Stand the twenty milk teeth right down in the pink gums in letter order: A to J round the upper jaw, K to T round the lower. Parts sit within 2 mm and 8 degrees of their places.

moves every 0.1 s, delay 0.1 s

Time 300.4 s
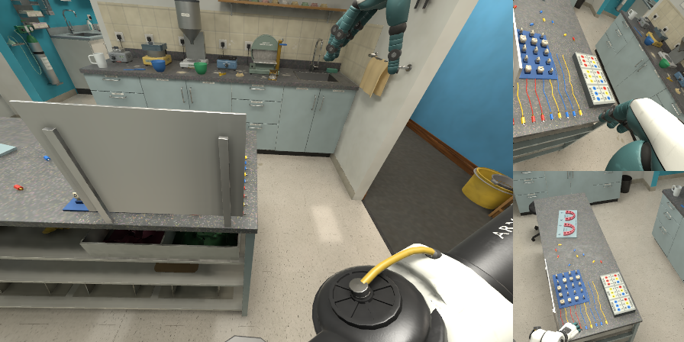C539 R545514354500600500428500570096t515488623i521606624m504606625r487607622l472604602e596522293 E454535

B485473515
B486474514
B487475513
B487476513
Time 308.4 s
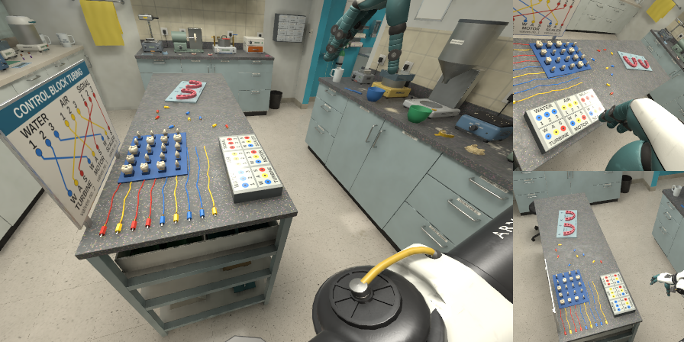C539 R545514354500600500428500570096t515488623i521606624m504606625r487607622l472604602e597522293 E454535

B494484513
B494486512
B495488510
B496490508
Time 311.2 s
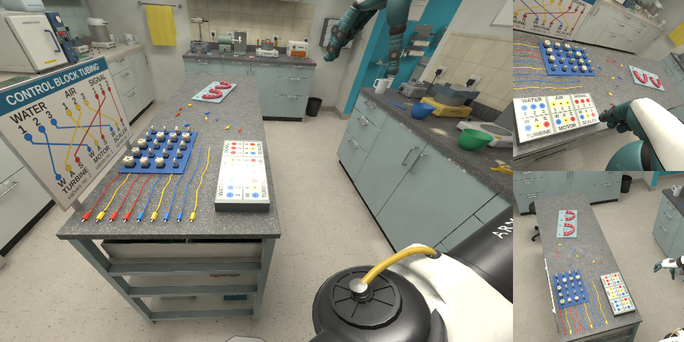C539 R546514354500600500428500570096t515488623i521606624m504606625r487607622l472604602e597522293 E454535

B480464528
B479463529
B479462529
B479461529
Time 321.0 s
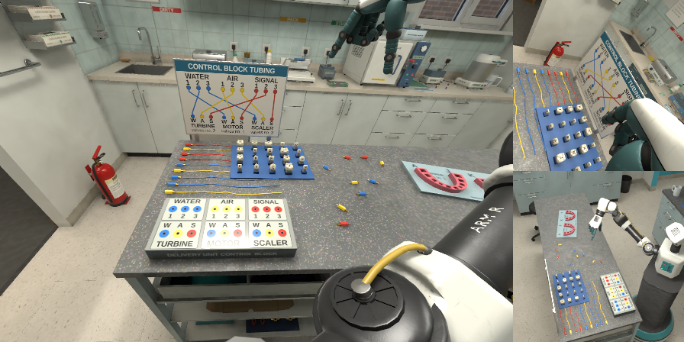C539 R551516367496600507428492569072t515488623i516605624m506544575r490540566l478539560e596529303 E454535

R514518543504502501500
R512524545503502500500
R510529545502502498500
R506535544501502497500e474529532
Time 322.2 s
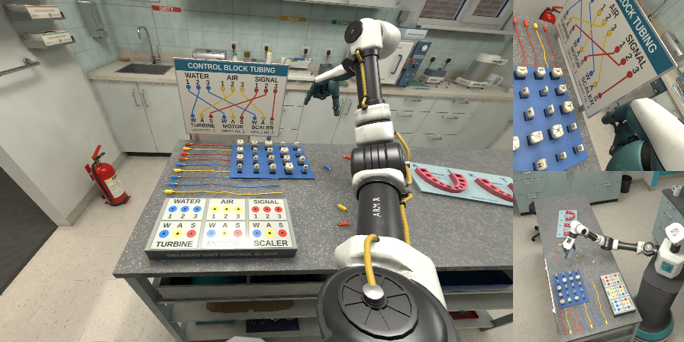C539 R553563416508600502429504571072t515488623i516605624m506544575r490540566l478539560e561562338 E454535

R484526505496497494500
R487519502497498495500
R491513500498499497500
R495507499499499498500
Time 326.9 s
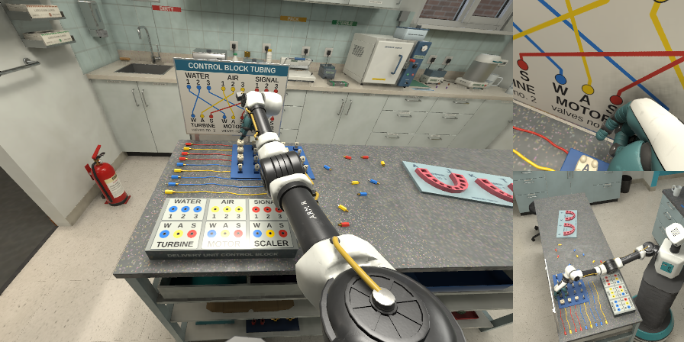C539 R488604444461592497494500600031t515515624i515578625m506544574r490540566l478539560e517573342 E454535

R499501497501500492500
R499506497500500493500
R499507497500500495500
R499506497501500497500
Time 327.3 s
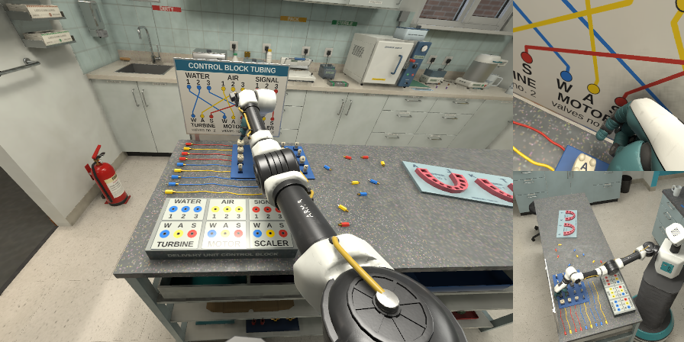C539 R488605444471596498494501600031t515515624i515578625m506544574r490540566l478539560e512571341 E454535

R501505496501500498500
hold
R501498497
R500498497
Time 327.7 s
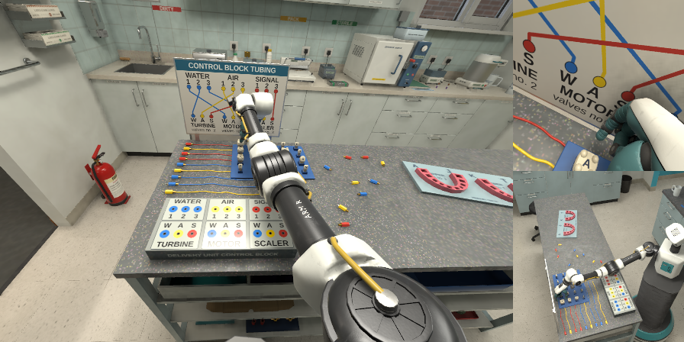C539 R488608444474596499494500600031t515515624i515578625m506544574r490540566l478539560e513572341 E454535

hold
R500499497t501506500i500496500
R500509497
R500518497i500496500
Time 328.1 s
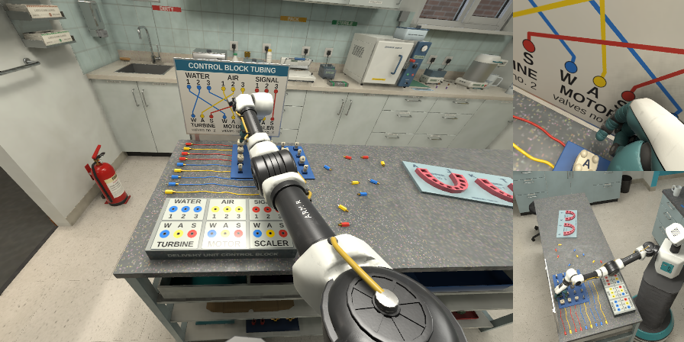C539 R488608444474596499494500600027t515517624i515576625m506544574r490540566l478539560e512572341 E454535

R500517496t500504500i500496500
R500509497t500503500
R500502497t500503500i500497500
Rt500503500i500497500
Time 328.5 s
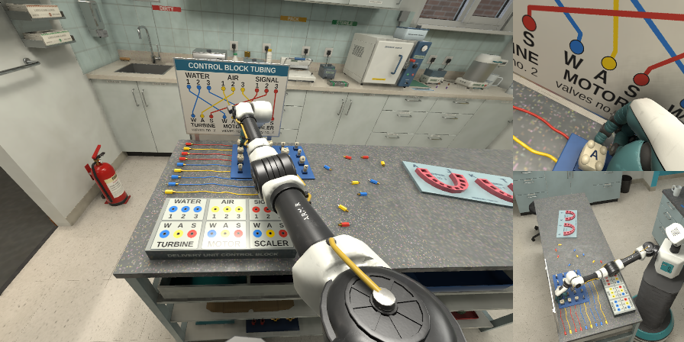C539 R488615444474596498494500600021t515522624i515572625m506544574r490540566l478539560e512574340 E454535

Rt500504500i500497500
R501498497i500497500
Rt500498500i500497500
Rt500503500i500498500
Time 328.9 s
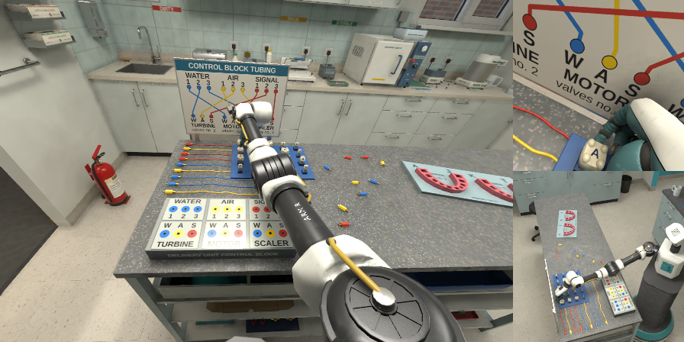C539 R488615444474596499494500600018t515524624i515570625m506544574r490540566l478539560e512575340 E454535

Rt500510498i500493499m500500498r500501498l501501498
Rt501517496i501488497m500500497r500500497
Rt501516496i502487497m500500497l501500497
Rt501517496i502485496m500500497r500500497l501500497
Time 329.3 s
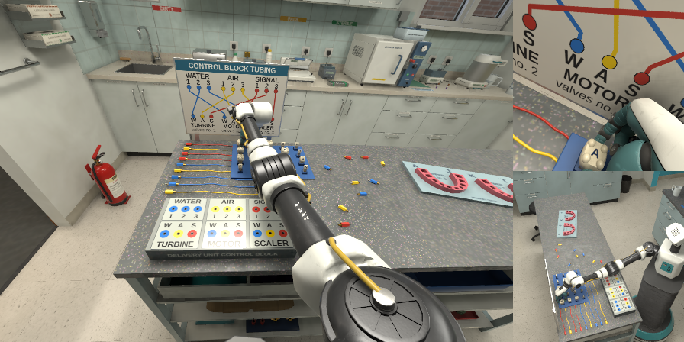C539 R488615444474596498494500600016t515525624i515569625m506544572r490540564l479540558e512575341 E454535

R500497497m500500497r500500497
R500491497m500500497r500500497l500500498
R500483497m500500497r500500497l500500498
R501475497500501500500
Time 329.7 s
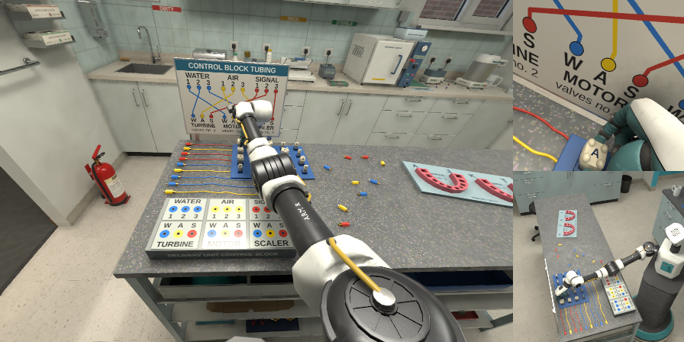C539 R488614444474596498494500600015t515526624i515569625m506544568r490540561l479539555e512574340 E454535

R503471496500502499500m500500497r500501497l500501498
R508471495500503499500
R513476494500506500500m500500497r500501498l500501498
R520483493500510500500
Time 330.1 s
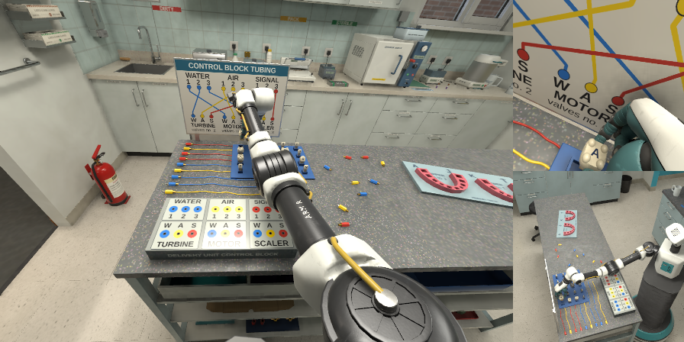C539 R490603444474597500498500600015t515526624i515569625m506544565r490541558l479540553e513573341 E454535

R527489492500513500500
R532493492500516500500m500501499r499501499l500501499
R536495491500517500500
R536496491500518500500
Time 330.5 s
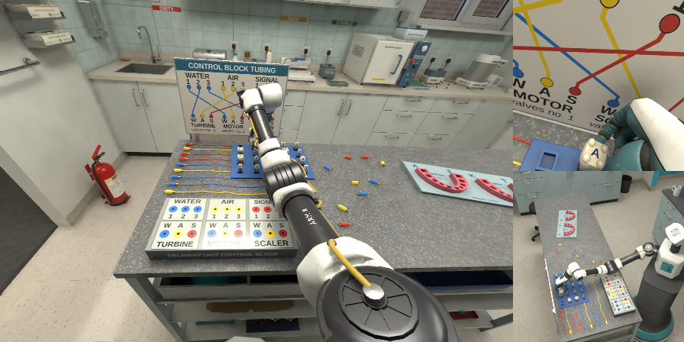C539 R505599441475597506523500597016t515526624i515569625m506545563r490542557l478541551e523583340 E454535

R536497491500518500500r500502499
R536497491500518500500
R537497491500518500500
R536498491499518500500
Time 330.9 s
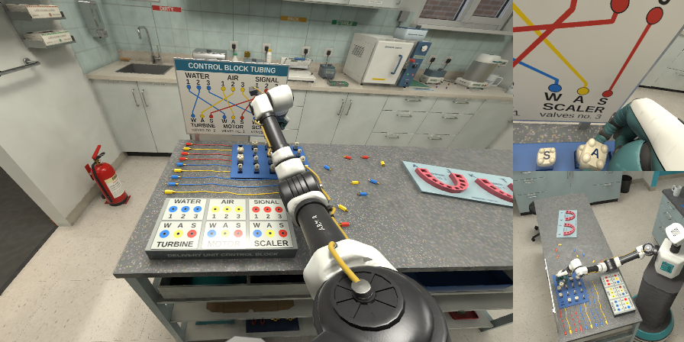C539 R518599439477597512546500589016t515526624i515569625m506545563r490543556l478542551e531586338 E454535

R536499491499518500500
R536499492500518500500
R536499492500518500500
R537499491500519500500
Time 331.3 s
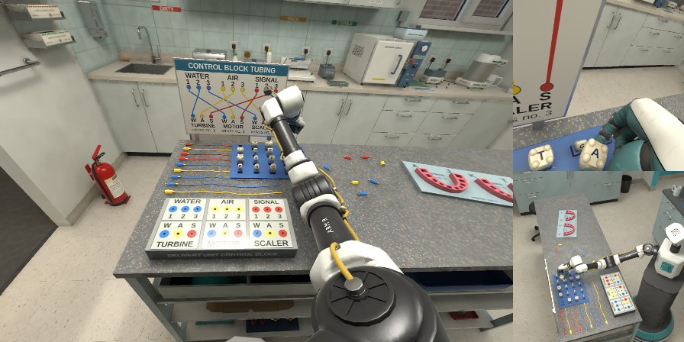C539 R534599436481597518568500573016t515526624i515569625m506545563r490543556l478542551e540588337 E454535

R536500491500519500500
R536501491500518500500
R536501492500518499500
R536502492500518499500
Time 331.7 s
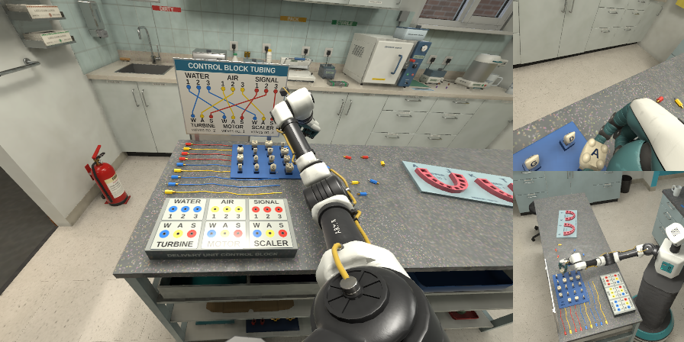C539 R552600433487597523587500549016t515526624i515569625m506545563r490543556l478542551e548587336 E454535

R535501491500518500500
R533502491500517500500
R529501493500515500500
R523503494499512500500
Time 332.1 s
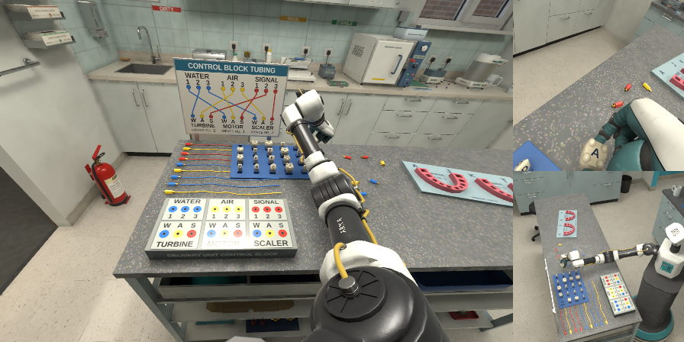C539 R565602431493597525596500527016t515526624i515569625m506545563r490543556l478542551e551585335 E454535

R517504494500509499500
R512504495500506499500
R508503496500503500500
R503501497500502500500
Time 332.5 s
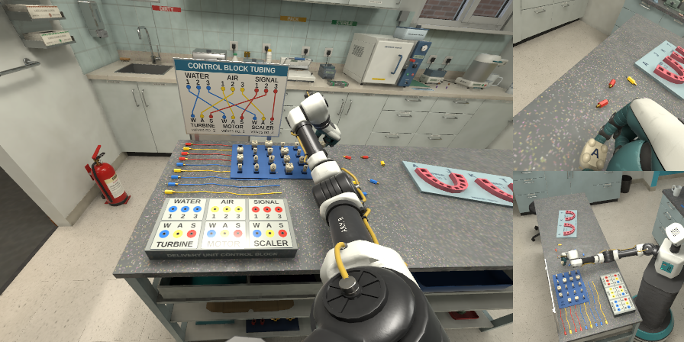C539 R572604430496597525599500516016t515526624i515569625m506545563r490543556l478542551e552584336 E454535

hold
R499498498
hold
hold
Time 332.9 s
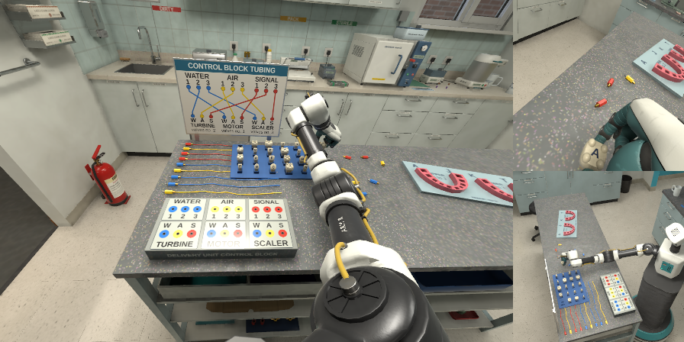C539 R573605430496597525599500514016t515526624i515569625m506545563r490543556l478542551e552584336 E454535

B498497499
B495493496
B492488493
B488484490
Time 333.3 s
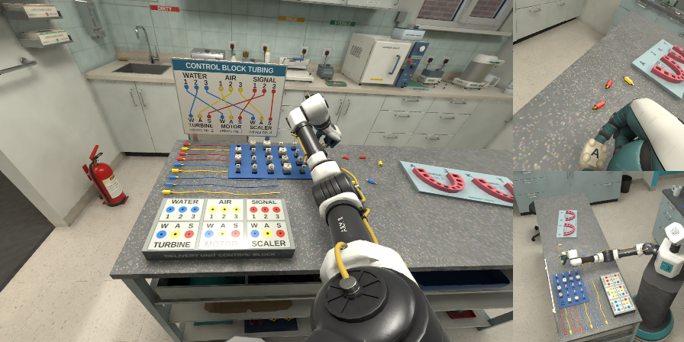C539 R573605430497597525599500515016t515526624i515569625m506545563r490543556l478542551e552584336 E454535

B485479487
B482475485
B480472484
B478470482
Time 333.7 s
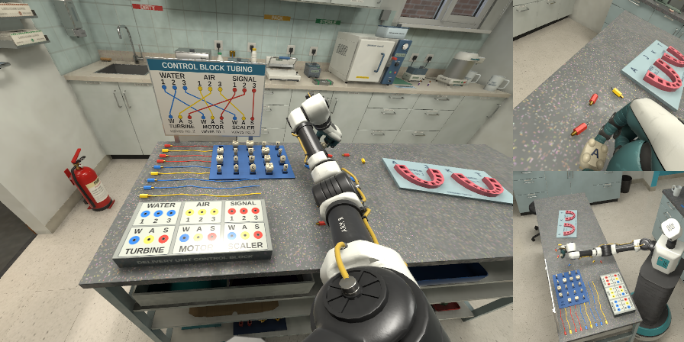C539 R573605430496597525599500514016t515526624i515569625m506545563r490543556l478542551e550584336 E454535

B476468480
B474466479
B474466479
B475466479
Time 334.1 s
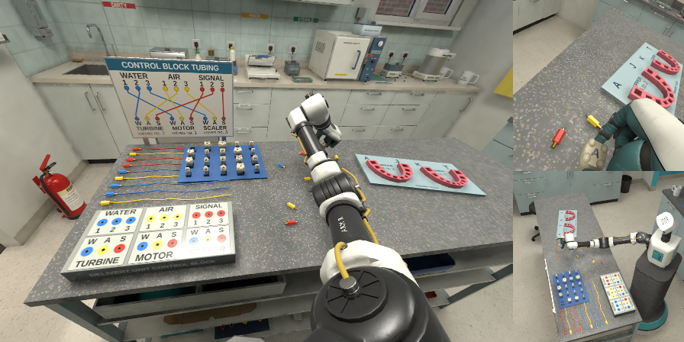C539 R573605430496597525599500515016t515526624i515569625m506545563r490543556l478542551e552584336 E454535

B476466480
B476467480
B478470482
B480473483
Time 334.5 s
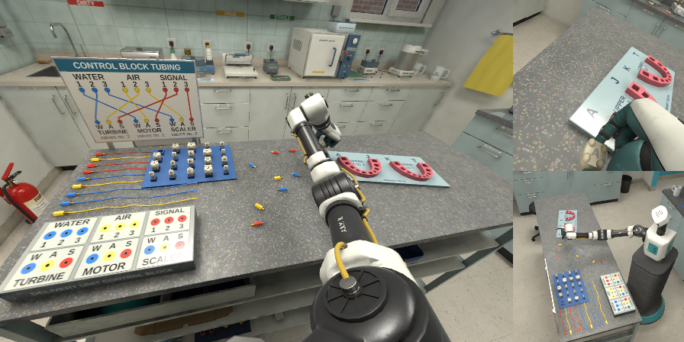C539 R573605429496597525599500515016t515526624i515569625m506545563r490543556l478542551e549584335 E454535

B482476485
B485480488
B488484491
B492488493
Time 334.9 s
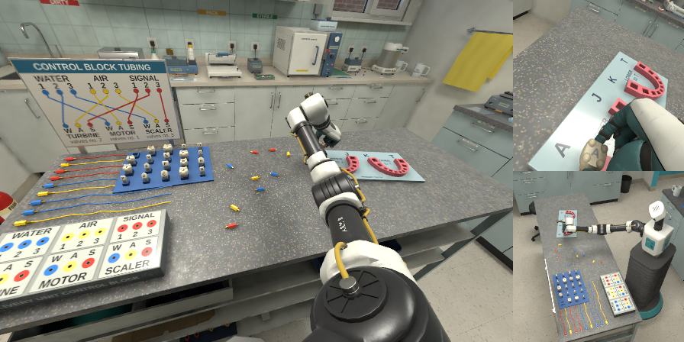C539 R572605429496597525599500515016t515526624i515569625m506545563r490543556l478542551e550584336 E454535

B496493496
hold
hold
hold
